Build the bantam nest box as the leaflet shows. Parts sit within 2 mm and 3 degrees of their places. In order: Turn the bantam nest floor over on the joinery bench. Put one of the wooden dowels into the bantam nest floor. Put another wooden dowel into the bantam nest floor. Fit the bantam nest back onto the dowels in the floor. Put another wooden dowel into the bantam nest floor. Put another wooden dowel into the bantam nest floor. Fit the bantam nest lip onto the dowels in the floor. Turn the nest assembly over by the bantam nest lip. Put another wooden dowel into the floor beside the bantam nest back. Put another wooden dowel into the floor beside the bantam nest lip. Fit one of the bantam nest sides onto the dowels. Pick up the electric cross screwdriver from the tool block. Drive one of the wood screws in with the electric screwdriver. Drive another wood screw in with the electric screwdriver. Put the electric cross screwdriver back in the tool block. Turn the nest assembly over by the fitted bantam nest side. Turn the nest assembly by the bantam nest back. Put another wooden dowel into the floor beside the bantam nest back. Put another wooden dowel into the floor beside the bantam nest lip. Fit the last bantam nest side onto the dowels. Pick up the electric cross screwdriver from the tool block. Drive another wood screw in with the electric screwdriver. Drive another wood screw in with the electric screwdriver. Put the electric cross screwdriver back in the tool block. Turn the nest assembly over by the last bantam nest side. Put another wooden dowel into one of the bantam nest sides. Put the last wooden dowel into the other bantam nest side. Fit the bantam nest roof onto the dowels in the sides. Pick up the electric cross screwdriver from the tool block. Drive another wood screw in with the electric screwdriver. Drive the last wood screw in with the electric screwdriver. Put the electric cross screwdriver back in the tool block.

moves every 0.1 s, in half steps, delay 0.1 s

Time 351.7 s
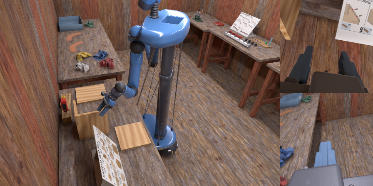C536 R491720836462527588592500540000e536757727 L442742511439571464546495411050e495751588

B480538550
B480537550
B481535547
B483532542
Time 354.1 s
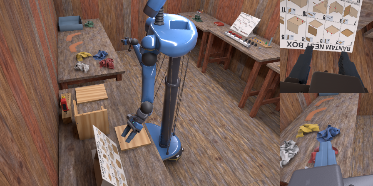C536 R455720785440527575578500563000e528757694 L480743465444572460538480410050e518751550

L419504542483556484500
L419504542483556484500
L421506541481556485500
L422506545481556487500
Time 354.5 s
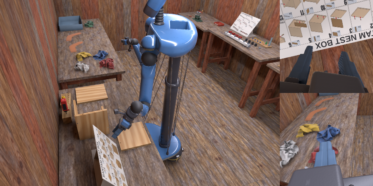C536 R455720785440527575578500563000e528757694 L464744473439575474500467406050e513751549

L420504545481556487500
L422504545481556487500
L424506546480556489500
L424506546480556489500
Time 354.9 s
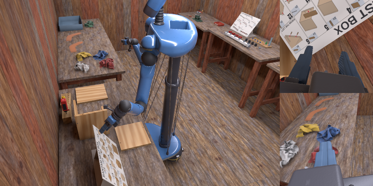C536 R455720785440527575578500563000e528757694 L444745484440579490452455425050e504748547

L424506546480556489500
L424504546478556490500
L427504549478556490500
L427504549479556492500
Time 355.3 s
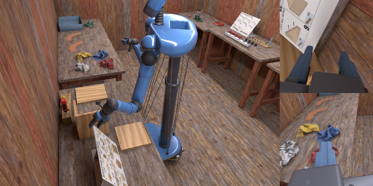C536 R455720785440527575578500563000e528757694 L429747493444583501426451455050e497746546

L429506549479556492500
L431506548479556492500
L431506548479556492500
L434506550479556492500
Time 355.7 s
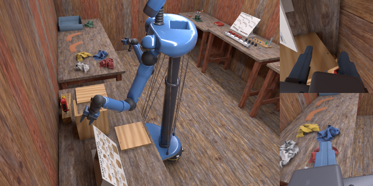C536 R455720785440527575578500563000e528757694 L411748506454588510412453506050e483741546

L434506552479556492500
L437506553479556492500
L441508554478556490500
L446510554478556490500
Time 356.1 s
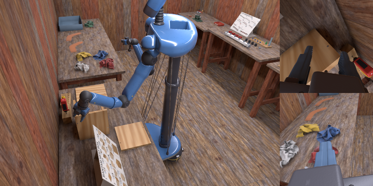C536 R455720785440527575578500563000e528757694 L396750517466593513421464550050e472735550

L448510556481556491500
L451510559482556489500
L455512560482558489500
L460512560484558488500
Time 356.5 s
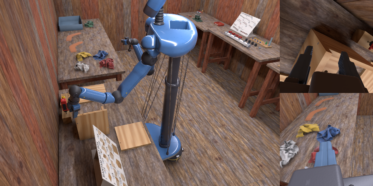C536 R455720785440527575578500563000e528757694 L385753530480597511449480584050e461729556

L465514563483556486500
L469514564483556486500
L474516565485556486500
L478516565486556483500
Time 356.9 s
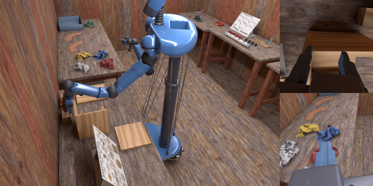C536 R455720785440527575578500563000e528757694 L378756542492600505484493598050e454725562

L483516566487558483500
L485516567486558483500
L488516569486556483500
L490516570487556483500
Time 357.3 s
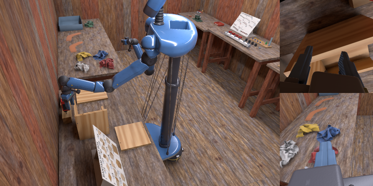C536 R455720785440527575578500563000e528757694 L373760559507600494533504594050e446717574

L492516569487556485500
L494516571487556485500
L494512569486556483500
L495512566488556483500
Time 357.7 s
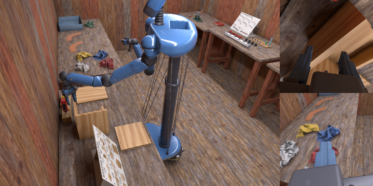C536 R455720785440527575578500563000e528757694 L372764575513597479570506571050e443712587

L497508557490548486500
L498506547491538490500
L497504539493532492500
L499504532496528493500
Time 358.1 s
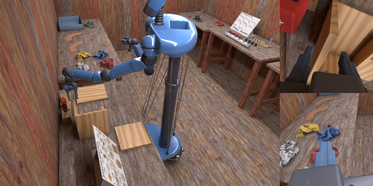C536 R455720785440527575578500563000e528757694 L371766587514593466591502542050e442709595

L500502519499516496500
L500500506499504498500
hold
hold
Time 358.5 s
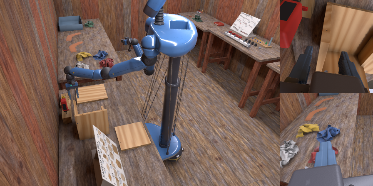C536 R455720785439527575578500563000e528757694 L371766590513592463595500533050e441707597

L502520485
L502540472500498500500
L504548472
L504544478
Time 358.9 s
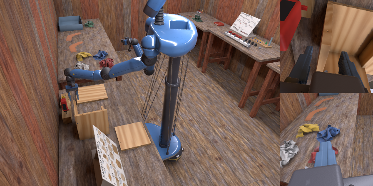C536 R455720785439527575578500563000e528757694 L371772587514592463594499533050e441708595

L507540483
L507532488
L502518493
L501506498
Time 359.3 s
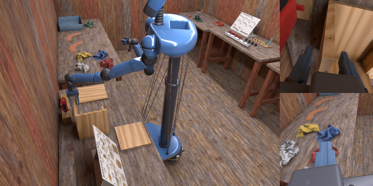C536 R455720785439527575578500563000e528757694 L372780583514592463594499534050e441708594

hold
L500500500500500500460
L500498500500500500460
L500498500500500500460
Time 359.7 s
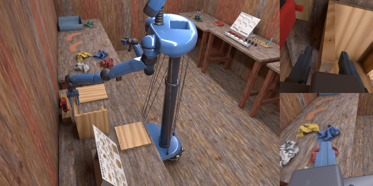C536 R455720785439527575578500563000e528757694 L372781583513592463594500534050e441709594

L500500500500500500460
L500498500500500500467
hold
hold
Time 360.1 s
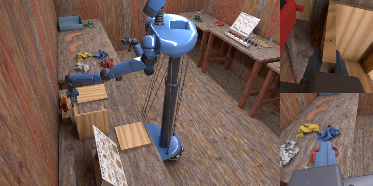C536 R455720785440527575578500563000e528757694 L372781583513592463594500533022e441708594

hold
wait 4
L503480495507500504500
L504458493516500505500
L502440493526498509500
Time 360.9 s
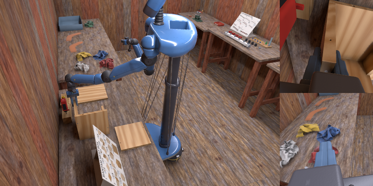C536 R455720785439527575578500563000e528757694 L372779582512594467595499533022e443712593

L503428495531498512500
L504422501531500512500
L500422506531500512500
L497428509533498511500
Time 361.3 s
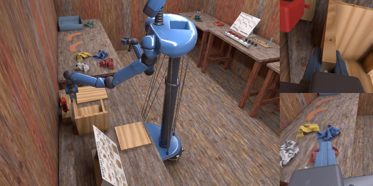C536 R455720785440527575578500563000e528757694 L372762582502600495595500532022e449722584

L499438511533500511500
L500444508533500511500
L500450506533500511500
L502458501532500509500
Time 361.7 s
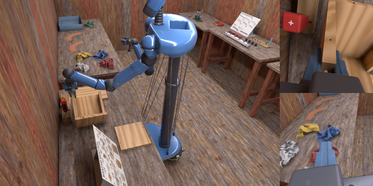C536 R455720785440527575578500563000e528757694 L371752584491597522595501532022e451724577

L507466496534500508500
L509472489534500508500
L511478482535500506500
L514490471535500506500
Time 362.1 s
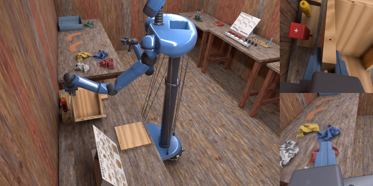C536 R455720785440527575578500563000e528757694 L372748582482587547595503531023e455728569

L519496461537500505500
L525506451537498503500
L526512442539500505500
L528522435540500507500
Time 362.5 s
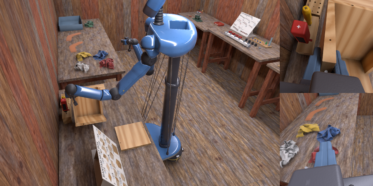C536 R455720785439527575578500563000e528757694 L376751571476570567595502532022e462732560

L529526430538500507500
L528532435533500507500
L527534444529500506500
L522528456521500506500
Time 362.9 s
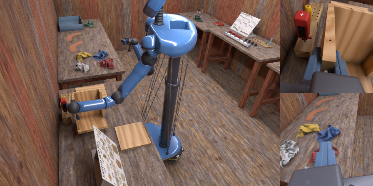C536 R455720785439527575578500563000e528757694 L380757558472551582595501532022e466732551

L515526468514500504500
L513522479511502503500
L512520484509502503500
L512520486507502504500
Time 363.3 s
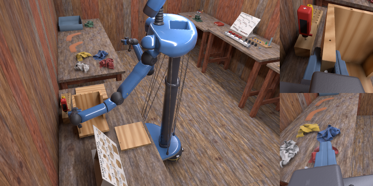C536 R455720785439527575578500563000e528757694 L383762550470539587594500533022e466728545

L511520488505502503528
L509514495502502501500
L506508505
hold
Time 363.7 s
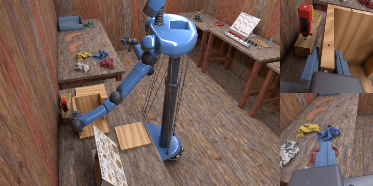C536 R455720785440527575578500563000e528757694 L385765547469533589595500533042e465724541

hold
hold
hold
hold
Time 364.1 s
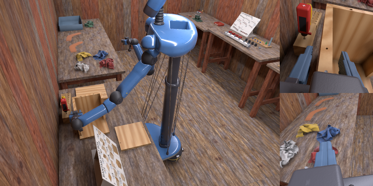C536 R455720785440527575578500563000e528757694 L385766548470534589595500532050e465724541

hold
hold
hold
hold
hold
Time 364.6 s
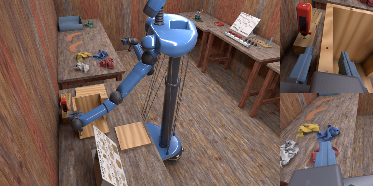C536 R455720785439527575578500563000e528757694 L385766548470534589595500532050e465724541

L498500499
hold
L500500500
hold
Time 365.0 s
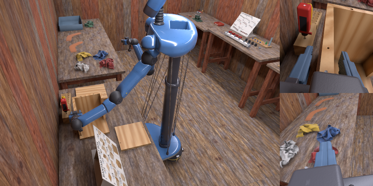C536 R455720785439527575578500563000e528757694 L385766548470534589595500532050e464724541

hold
R483514484496496495520 L509490476499500504500
R463528469495492489500 L518482449498500507500
R452536458493488485500 L523476432497500509500
R445544450491486484500 L524472428497500511500
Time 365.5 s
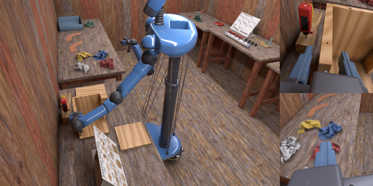C536 R450724781438532572575497566000e527757694 L387763540468534589595504532050e465721536

R437550444490486480500 L520474435495496506500
R429554440489484478500 L511478446494488502500
R427558439487482479500 L505480461493480496500
R429558438487482479500 L501476468491472492500
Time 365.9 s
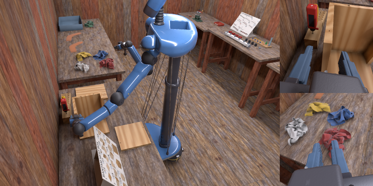C536 R435736768436547561566492575020e523757695 L391758527462536585592509538050e470722532

R431558438487484479500 L499470471491466490500
R431558438487482479500 L502468472491462490500
R431556438487482479500 L504466474491458492500
R430556436487482477500 L509462474492452494500
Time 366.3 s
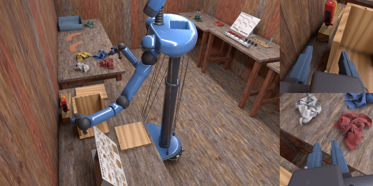C536 R420749754438562548554489583020e515756697 L391752520444546569579506561050e480734538

R431556438487482477500 L513460475493448496500
R431556438487482479500 L518460478493444498500
R433554437487484479500 L527462477496442501500
R433554437487484479500 L533464479497440503500
